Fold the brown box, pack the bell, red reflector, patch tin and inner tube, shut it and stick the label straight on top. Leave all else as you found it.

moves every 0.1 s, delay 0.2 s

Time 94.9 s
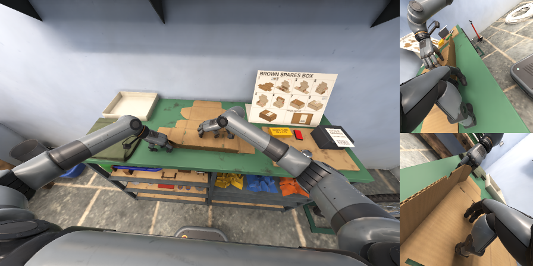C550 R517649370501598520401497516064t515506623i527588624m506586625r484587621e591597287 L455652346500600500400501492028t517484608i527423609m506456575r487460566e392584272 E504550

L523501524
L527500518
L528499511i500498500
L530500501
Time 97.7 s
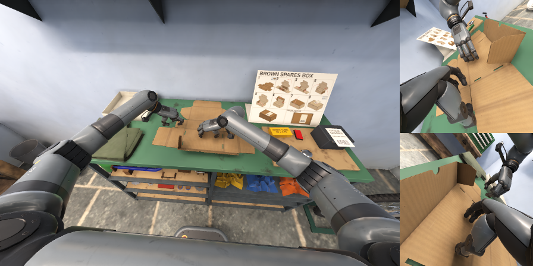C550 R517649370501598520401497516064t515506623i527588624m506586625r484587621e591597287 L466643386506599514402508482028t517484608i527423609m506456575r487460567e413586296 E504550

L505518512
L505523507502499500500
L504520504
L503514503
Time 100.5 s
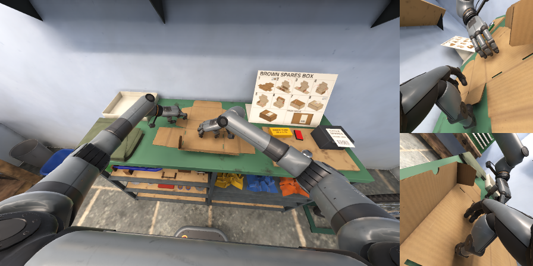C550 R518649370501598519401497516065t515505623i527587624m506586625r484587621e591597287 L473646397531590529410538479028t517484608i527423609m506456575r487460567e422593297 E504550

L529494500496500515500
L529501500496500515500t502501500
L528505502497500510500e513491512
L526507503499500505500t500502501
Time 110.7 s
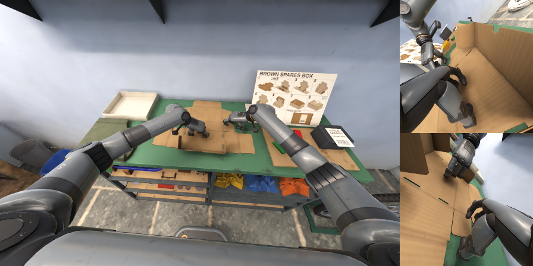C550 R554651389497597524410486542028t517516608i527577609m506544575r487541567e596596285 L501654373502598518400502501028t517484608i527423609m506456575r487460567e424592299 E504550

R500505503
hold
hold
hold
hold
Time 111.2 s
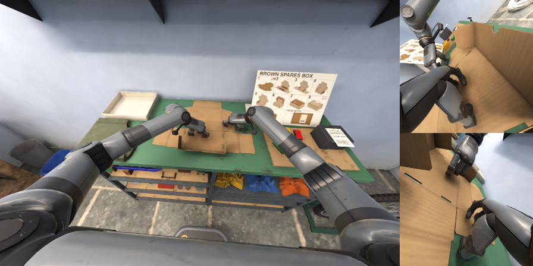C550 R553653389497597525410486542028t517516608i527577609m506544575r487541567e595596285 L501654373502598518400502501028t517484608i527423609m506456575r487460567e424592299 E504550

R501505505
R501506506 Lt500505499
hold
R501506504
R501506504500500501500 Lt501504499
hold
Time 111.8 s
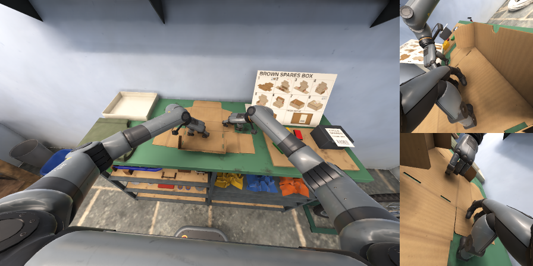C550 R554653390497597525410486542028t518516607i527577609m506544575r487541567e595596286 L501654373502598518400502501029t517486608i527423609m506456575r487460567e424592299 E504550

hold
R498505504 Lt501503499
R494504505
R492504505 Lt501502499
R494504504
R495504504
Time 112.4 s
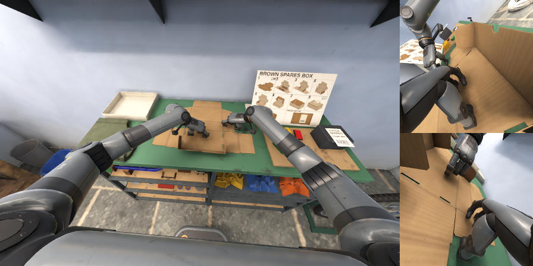C550 R552653390497597525410486542028t517515608i527577609m506544575r487541567e594596286 L501654373502598518400502501030t517486608i527423609m506456575r487460567e424592299 E504550

R496504504
Rt501501500 Lt501501499
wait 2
R497502503501500502500t502502499
R497499503502500505500
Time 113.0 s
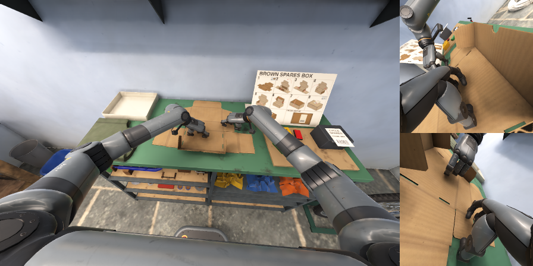C550 R551652390497597525410486542030t516514608i527577609m506544575r487541567e594596286 L501654373502598518400502501029t517485608i527423608m506456575r487460567e424592299 E504550

R498496503503500508500
R498493503504500511500t502503499 Li501487505
R497492503505500513500 Lt501501498
R496490503506500514500t502504498
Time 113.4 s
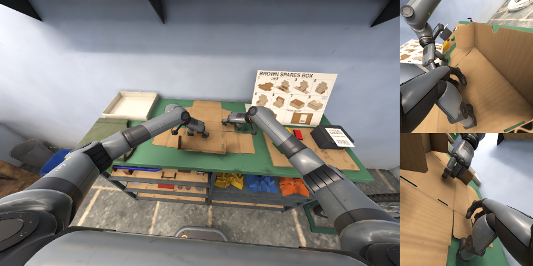C550 R551650390487595529412476541030t517514609i527577609m506544575r487541567e595598283 L501654373502598518400502501029t517485608i527422608m506456575r487460567e423592299 E504550

R493488504504500510500e504502495 Lt501501499
R488486504
R482485505499499499500 Li501487506
R480488506496500493500t502502499
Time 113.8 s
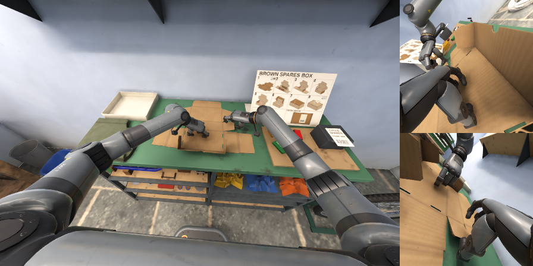C550 R550644390475590535416462539028t517516607i527577609m506544575r487541567e597599281 L501654373502598518400502501028t518484607i527423608m506456575r487460567e423592299 E504550

R475493507494500489500 Lt500502499
R471498507492499485500
R470505508493500487500t501499500
R474507511497501493500
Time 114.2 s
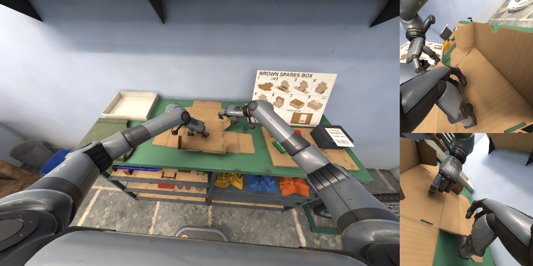C550 R543638391487595529412475540026t518518606i527577609m506544575r487541567e597595285 L501654373502598518400502501028t518484607i527423608m506456575r487460567e423592299 E504550

R474510509499500498500t500498501 Li501488506
R473515507 L499518500t499502500
R473519506t499498501 L499518500500500503500
R477522506
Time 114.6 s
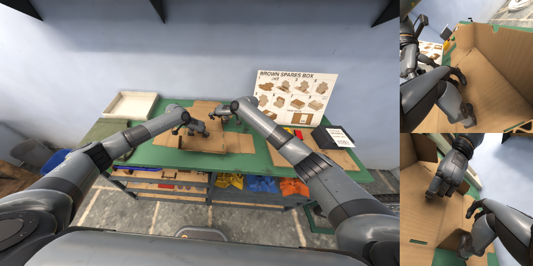C550 R531641393496597525410486541027t519517607i527577609m506544575r487541567e589593291 L501654373503598518400502501028t518484607i527423608m506456575r487460567e424592299 E504550

R483520505
R490517504
R495512504
hold
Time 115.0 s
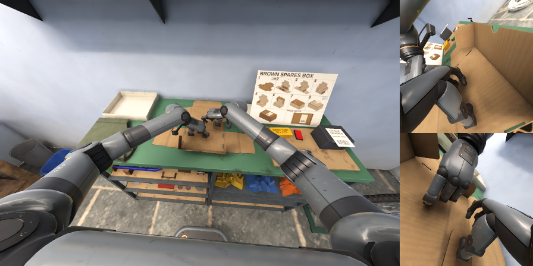C550 R522649394496597525410486541029t518515608i527577609m506544575r487541567e580595294 L501654373503598518400502501028t518484608i527423608m506456575r487460567e424592298 E504550

R503497502 L498519500
R509484502
R521471501
R534464498t499500500
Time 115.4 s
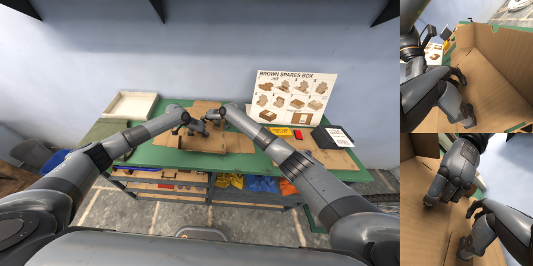C550 R522648394496597525410486541029t517515608i527577609m506544575r487541567e580595294 L501654373503598518400503501028t518484608i527423608m506456575r487460567e424592298 E504550

R540469493
R539481488
R541493480
R545502471t501500500
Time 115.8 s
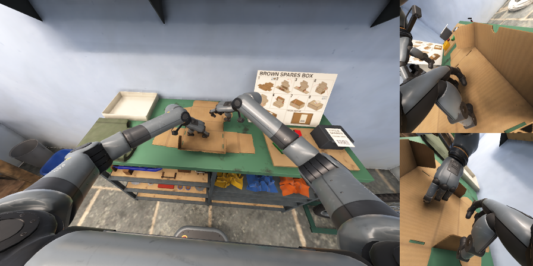C550 R536633391496597526410486542029t517515608i527577609m506544575r487541567e592592290 L501654373503598518400502501028t518485608i527423608m506456575r487460567e423592298 E504550

R548506466e539499461
R548508465498501500500 Lt499501500
R544514465498504501500
R537521466498507501500
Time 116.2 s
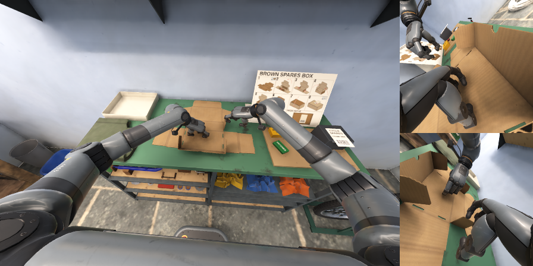C550 R555633377497597526410486542029t517515608i527577609m506544575r487541567e608593276 L501654373503598518400502501028t517485608i527423608m506456575r487460567e423592298 E504550

R533526467497509501500
R531527467497510501500
R524524475497508501500
R513519488498505501500
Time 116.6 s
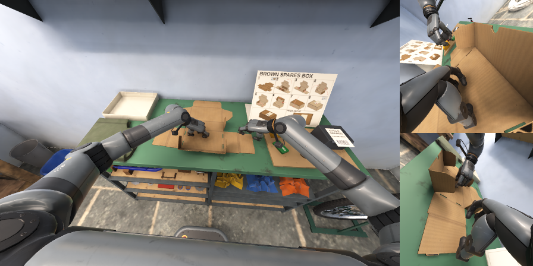C550 R571641361498597524416485552029t518515608i527577609m506544575r487541567e619593257 L501654373503598518400503501028t517484608i527423608m506456575r487460567e424592298 E504550

R504520497 Lt499501500
R498523501
R497521502
R499515503
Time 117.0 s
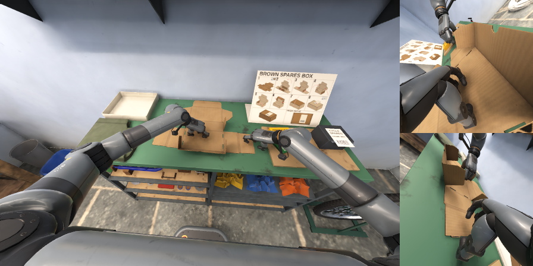C550 R576649354498597523420485558029t518515608i527577609m506544575r487541567e622593248 L501654373503598518400503501028t517485608i527423608m506456575r487460567e424592298 E504550

R500508504
R500506503
Rt499500500
hold
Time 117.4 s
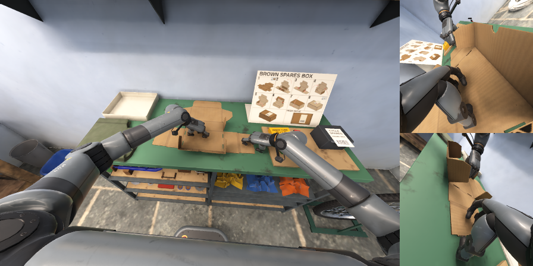C550 R576653355499597523420486558028t518516608i527577609m506544575r487541567e620596248 L501654373503598519400503501028t517485608i527423608m506456575r487460567e424592299 E504550

hold
R499505503
R496504504
R494503504
R494503504
R495503504t501501500
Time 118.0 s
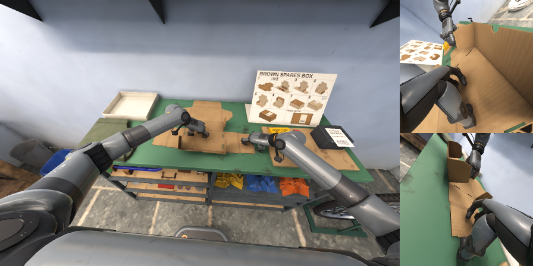C550 R574653355499597522419486558029t516515608i527577609m506544575r487541567e620596248 L501654373503598518400503501028t517485608i527423608m506456575r487460567e424592298 E504550

hold
Rt502502500
Rt503502500 Lt500500501
hold
R497501503500501501500t503503499
R497498503501501503500t503503499
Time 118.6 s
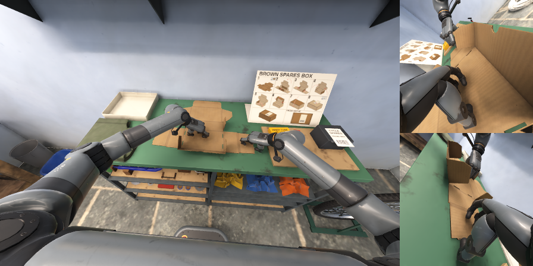C550 R574653355499597522419486558030t516514608i527577609m506544575r487541567e619596249 L501654373503598518400502501028t517485608i527423608m506456575r487460567e423592299 E504550

R498493503503500505500
R497488502505500507500t504504498
R496484503506500509500 L498518500
R494481503507500511500t504504498 Lt501500500
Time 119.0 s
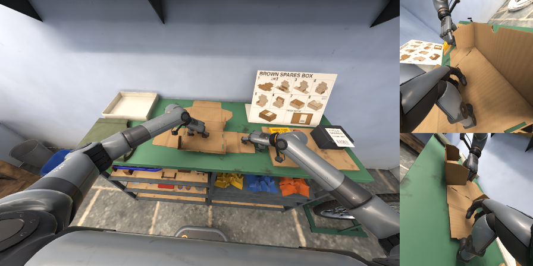C550 R574650355495596526420481557030t516514609i527577609m506544575r487541567e620596247 L501654373502598518400502501028t517484608i527423608m506456575r487460567e423592298 E504550

R491477503506500511500
R488475503505500509500
R484472504
R480469505
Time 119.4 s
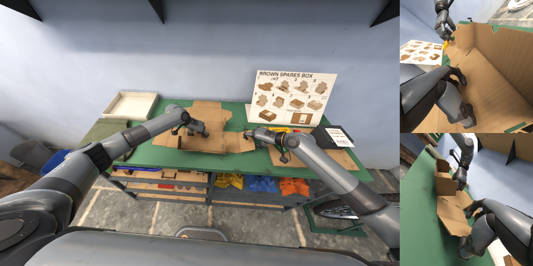C550 R571638355480591536425462554027t519517607i527577609m506544575r487541567e622595241 L501654373503598518400502501028t517484608i527423608m506456575r487460567e423592298 E504550

R476469506497500498500
R473471507495500494500t501500500
R467476508493500490500
R462481508489500486500t500499500
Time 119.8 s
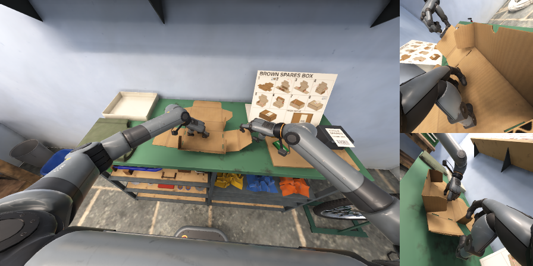C550 R562625356483593533423467555026t519518607i527577609m506544575r487541567e623592246 L501654373503598518400503502028t517484608i527423608m506456575r487460567e423592298 E504550

R460486508490500488500t499499500
R460491508495500493500 Lt500501501
R461496507 L499518500
R462499508t500499500 L498518500
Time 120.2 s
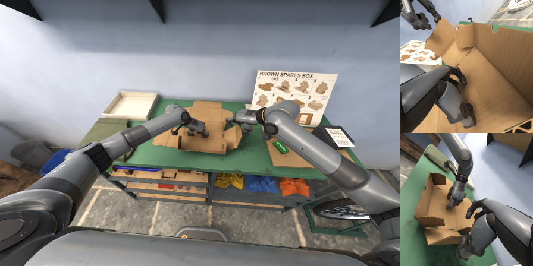C550 R545617357499597522419486558027t518517607i527577609m506544575r487541567e618591263 L501654372503598518400503502028t517484607i527423608m506456575r487460567e424592298 E504550

R468502507
R479503506t500499501
R489503505t500499501
hold
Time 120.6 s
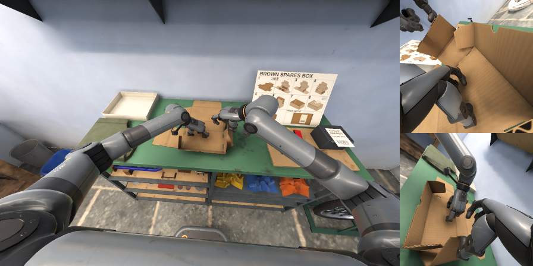C550 R531617358499598522419486558028t518516607i527577609m506544575r487541567e611594271 L501654372503598518400503501028t517484608i527423609m506456575r487460567e424592298 E504550

R509502502
R523502501t500499500
R534502500t500499500
R540501499
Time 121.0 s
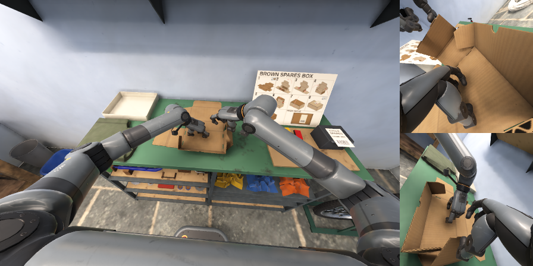C550 R535616358499597522419486558028t517516608i527577609m506544575r487541567e613593269 L501654372503598518400503501028t517484608i527423609m506456575r487460567e424592298 E504550

R538501500
R530500501
R518501502
R508502503 Lt500502501
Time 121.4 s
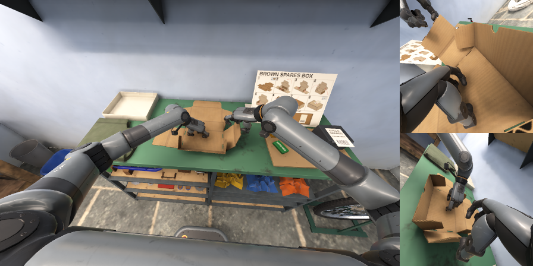C550 R550616357499597523419486557029t517515608i527577609m506544575r487541567e620589261 L501654373503598518400503501028t517484608i527423609m506456575r487460567e423592298 E504550

R502502504t500501500 Li501489506
hold
hold
hold
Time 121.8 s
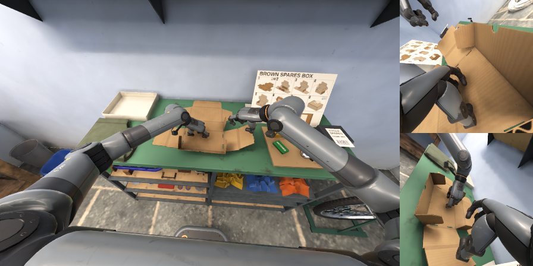C550 R552615356499597523419486557029t517515608i527577609m506544575r487541567e621588260 L501654373503598518400503501028t517484608i527423609m506456575r487460567e423592298 E504550

Lt500502500
R501502504
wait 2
R500502506t500501500
R498502519501494498500t500505500i500494500
R495502536502487495500i499490500 Li501488505
R491504553503482493500t500505500i500495500
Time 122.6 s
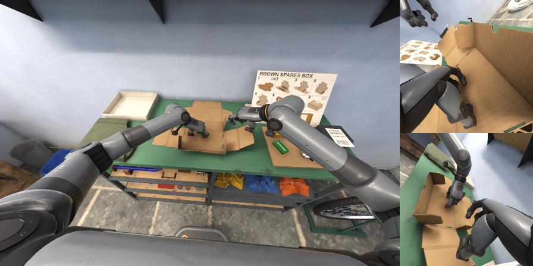C550 R552615358499597523419486557028t517516608i527577609m506544575r487541567e621588261 L501654373503598518400502501028t517485608i527423609m506456575r487460567e423592298 E504550

R487507562505479492500i500495500
R482515562505481492500i500498500
R479524557505486492500t500502500
R483534542504491494500t500503500
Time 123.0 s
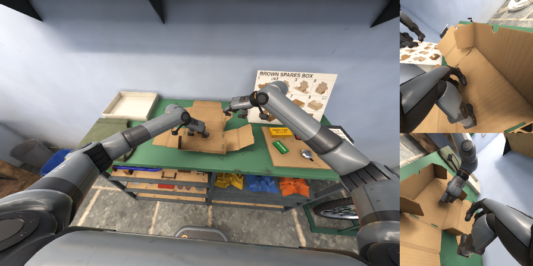C550 R547617380502596529405493531018t518522608i526568609m506544575r487541567e610585280 L501654372503598518400502501028t517485608i527423609m506456575r487460567e423592298 E504550

R489541528503495496500t500501499i500498499m500500499
R496542514502498498500t500503498i499495498m500500497r500500498
R500539506t500500499i500499500m500501500r500499500
R501532503t500503500i500498500m500500499r500500499
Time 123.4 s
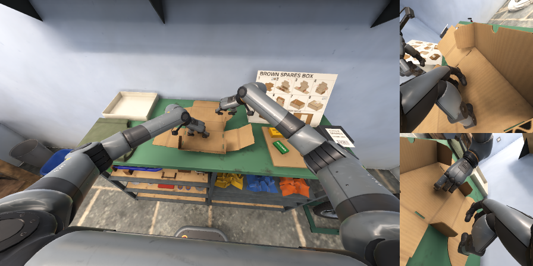C550 R540631395506594533402500519014t518524607i526566608m506544575r487541567e593584295 L501654372503598518400503501028t517484608i527423609m506456575r487460567e424592298 E504550

R501522503500500500500t499500501i500503501m500500501r500500501 Lt500503500
R500512502m500500501
R501506503
hold
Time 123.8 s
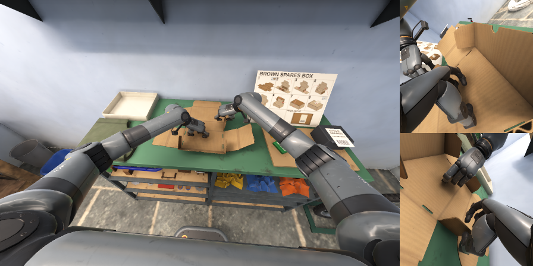C550 R540642395506594534402500519012t517526607i526565608m506544574r487540566e589588294 L501654373503598518400503501028t517484608i527423609m506456575r487460567e424592298 E504550

hold
Rt501502500i500498500
Rt501505500i500496500
Ri499496500 Lt500503500
Rt500503500i500496500
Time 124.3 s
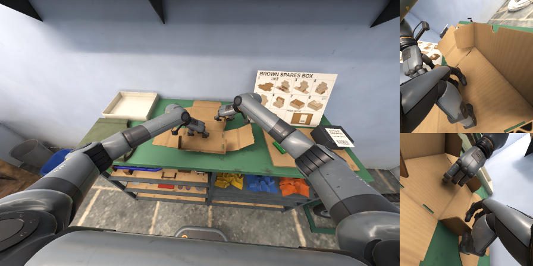C550 R540642395506594534402500519012t517526607i526566609m506544575r487540567e589588294 L501654373503598518400502501028t517485608i527423609m506456575r487460567e424592298 E504550

Ri500496500
Rt500501500i500496500
Rt500502500i500496500
Rt500503500i500495500 Lt500504500
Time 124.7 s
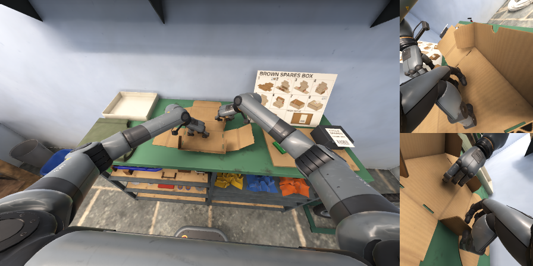C550 R540642395506594534402500519005t518531608i525560609m506544575r487540567e589588294 L501654373503598518400502501029t517485608i527423609m506456575r487460567e424592298 E504550

Rt500504500i500495500
Rt500504500i500495500
Rt500504500i500495500
R500503503t500500499i500499499
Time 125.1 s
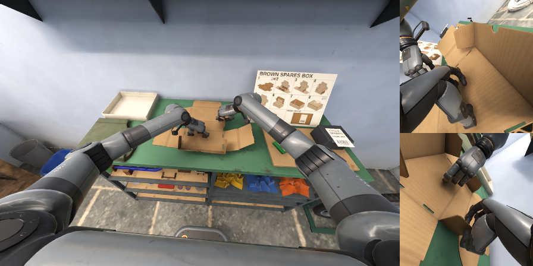C550 R540642395506594534402500519000t518534608i525555609m506544575r487540567e589588294 L501654373502598518400502501029t517485608i527423609m506456575r487460567e424592298 E504550

Rt501504497i500497497m500500498r500500498
Rt501510494i499492494m500500497r500500497
Rt502514493i499489493m500500497
Rt502512494m500500497r500500497 Lt500504500
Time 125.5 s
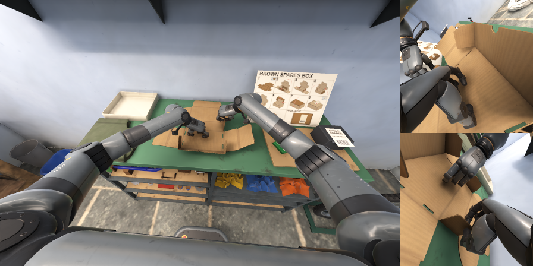C550 R540642395506594534402500519000t518535607i524551607m506544574r487540566e589588294 L501654373502598518400502501029t517485608i527423609m506456575r487460567e424592298 E504550

Rt502514494i499488493m500500497r500500497
Rm500500497r500500497
Rt502514493m500500497r500500497 Lt500505499
R501502502i499487492m500500497r500500497
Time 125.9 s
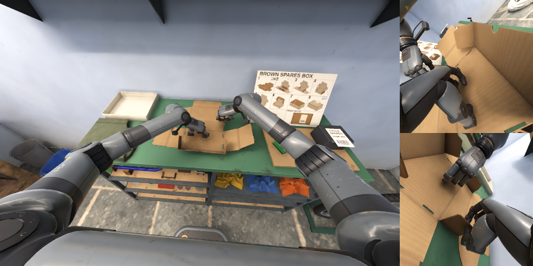C550 R540642395506594534402500519000t518537607i524551608m506544569r487540561e589588294 L501654373502598519400502501029t517485608i527423609m506456575r487460567e424592298 E504550

R500497493500500500500
R498491484501500500500i499487491m500500497r500501498
R497491476502500499500
R496495473502499499500
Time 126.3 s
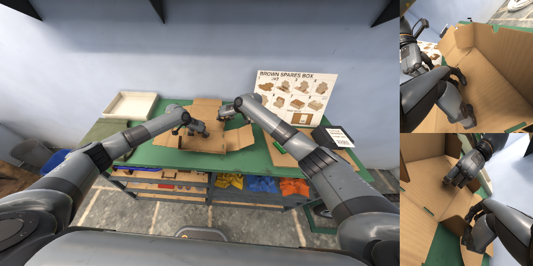C551 R540640392506594535402500519000t517537607i524551609m506544567r487540559e591589293 L501654372502598518400502502029t517485608i527423609m506456575r487460567e424592298 E504550

R495500471501499500500i499486489m500501498r500501499 Lt500505499
R494506470501499500500
R494512471501499499500
R494517473501499499500
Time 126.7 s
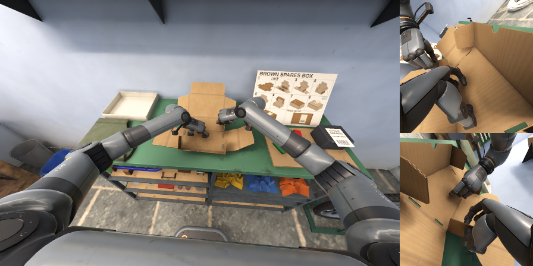C550 R539637380507592540402499519000t516538607i524552610m506545563r487542557e602593282 L501654372502598518400502502029t517486608i527424609m506456575r487460567e423592298 E504550

R494518480
R495516487500499500500
R496512494 Li501487505
hold
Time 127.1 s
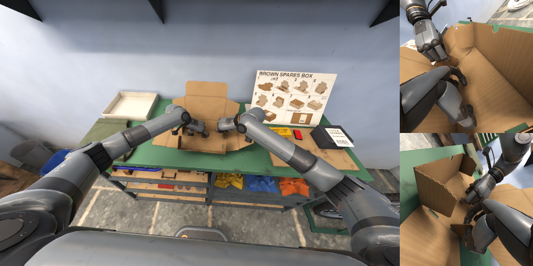C550 R538642371508590542402499520000t516537606i524552610m506545563r487542557e605596276 L501654373502598519400502501030t517486608i527424609m506456575r487460567e423592299 E504550

Rt505513494i499486488r500501499 Li501486505
hold
R497505501i499485487
R497507501
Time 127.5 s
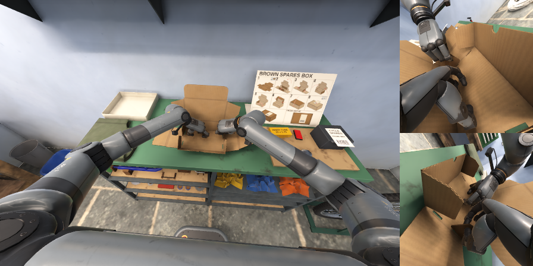C550 R538643370508590543402499520000t516537607i524552609m506545563r486543556e606597274 L501654373502598519400502501030t517486608i527424609m506456575r487460567e423592299 E504550

R497510501t504514493i499484486 Lt500505499
R497511501 Li501486505
R498510502
R498510503
